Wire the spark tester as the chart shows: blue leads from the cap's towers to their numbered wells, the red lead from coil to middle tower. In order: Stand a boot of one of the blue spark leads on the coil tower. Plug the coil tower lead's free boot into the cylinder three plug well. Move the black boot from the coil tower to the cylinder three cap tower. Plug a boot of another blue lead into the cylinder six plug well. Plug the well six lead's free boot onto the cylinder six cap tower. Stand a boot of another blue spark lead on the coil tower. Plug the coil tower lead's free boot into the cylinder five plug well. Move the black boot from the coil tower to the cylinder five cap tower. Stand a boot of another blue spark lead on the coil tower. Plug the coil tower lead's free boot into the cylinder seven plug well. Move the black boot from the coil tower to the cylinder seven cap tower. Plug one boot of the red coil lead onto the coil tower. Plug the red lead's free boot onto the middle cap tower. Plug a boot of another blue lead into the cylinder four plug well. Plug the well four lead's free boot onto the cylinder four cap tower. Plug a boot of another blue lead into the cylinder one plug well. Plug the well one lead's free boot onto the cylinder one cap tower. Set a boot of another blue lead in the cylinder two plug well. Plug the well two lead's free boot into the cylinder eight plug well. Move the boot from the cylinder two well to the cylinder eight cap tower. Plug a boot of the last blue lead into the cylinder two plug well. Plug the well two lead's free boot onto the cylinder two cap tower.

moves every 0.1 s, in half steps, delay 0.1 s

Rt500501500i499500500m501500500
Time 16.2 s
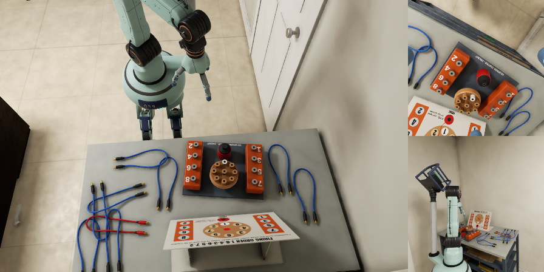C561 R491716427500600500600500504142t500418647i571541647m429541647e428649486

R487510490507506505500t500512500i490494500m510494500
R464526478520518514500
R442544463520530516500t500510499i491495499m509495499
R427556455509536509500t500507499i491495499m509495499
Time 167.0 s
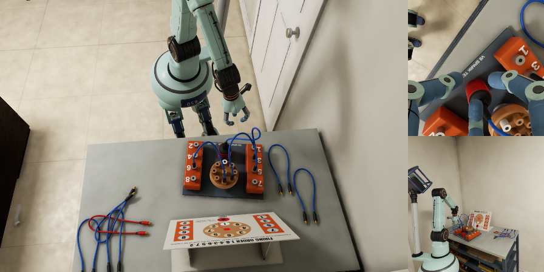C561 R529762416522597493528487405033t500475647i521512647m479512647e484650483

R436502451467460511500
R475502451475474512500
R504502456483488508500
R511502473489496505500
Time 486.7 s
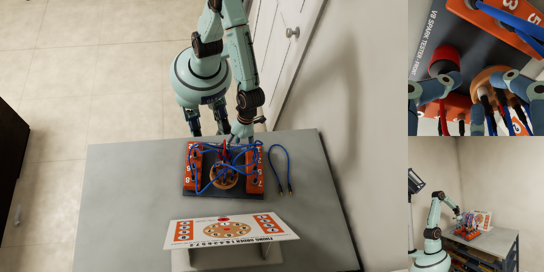C561 R532768389491597479494479402040t500474647i523513647m474518647e515656471

hold
hold
hold
Rm501499500
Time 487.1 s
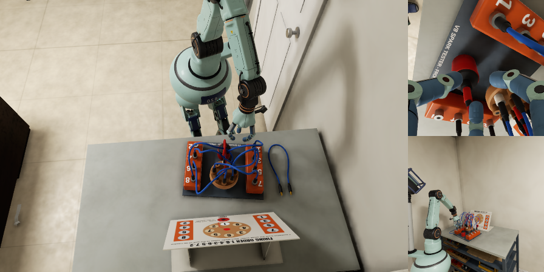C561 R534767400491597480494479402037t500474647i523513647m477514647e514653476

R504500523
R509496567502498500500
R524492597502490500500t500503499i495497498m504498499
R544488597504480502500t500515494i480488490m518489491
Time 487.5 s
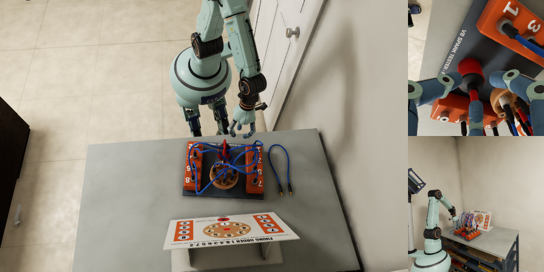C561 R535767406491598480495480402036t500474647i522513647m478513647e513652481

R566488581508468505500t500504499i494496498m506497498
R588486563512456505500t500516493i481489489m520489489
R597486552512450505500t500499501i502501502m499501502
R598488540512448505500t500494503i510506505m491505505
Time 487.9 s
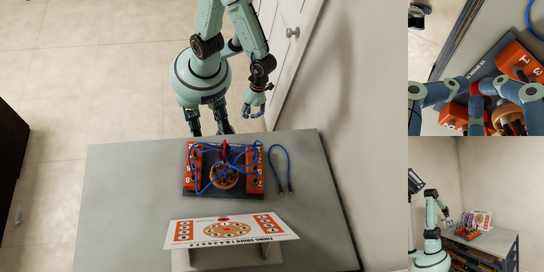C561 R549764425492598482518484403009t500485643i509505641m490506641e510650489

R589494515512446505500t500490505
R573502473512448503500i508505504
R557512434510450503500
R544520404508452501500
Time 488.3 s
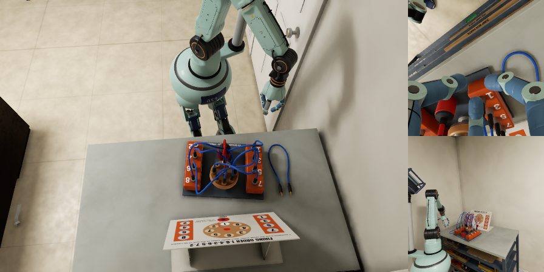C561 R568763428494599487555493416025t500479646i518510646m483510646e518652483

R537524393508454501500
R536524387506454501500
R536524387506454501500
R536524387506452501500
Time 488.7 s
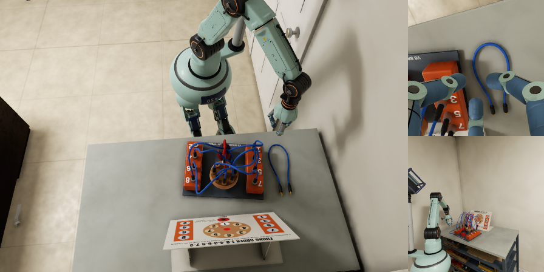C561 R577767406496600492580499441027t500479646i519511647m482511646e530661466

R536524387504452500500
R536524387504454498500
R536524387504454498500
R534524389504454498500
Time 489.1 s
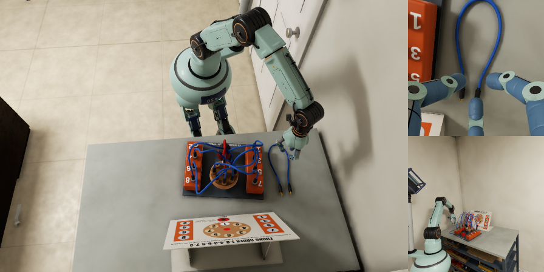C561 R585772381498600497596501473027t500479646i519511647m482511646e539677448

R533522395504456498500
R529518411502462498500
R520514440500474498500
R509508473500488498500
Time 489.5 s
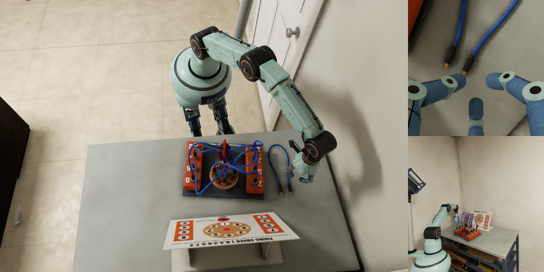C561 R592777359499600500600501505027t500479646i519511647m482511646e546703432

hold
R500498500498500500500
hold
hold
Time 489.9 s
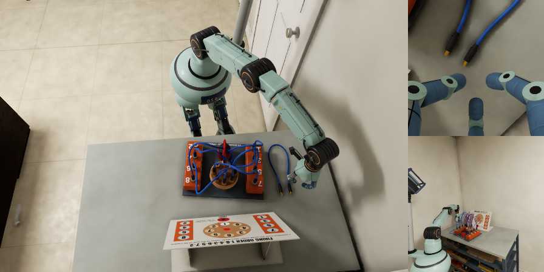C561 R593778356500600500599500510027t500479646i519511647m482511646e547710429

R496526502500502500500
R489554507500504500500
R487566509500504500500
R489564509
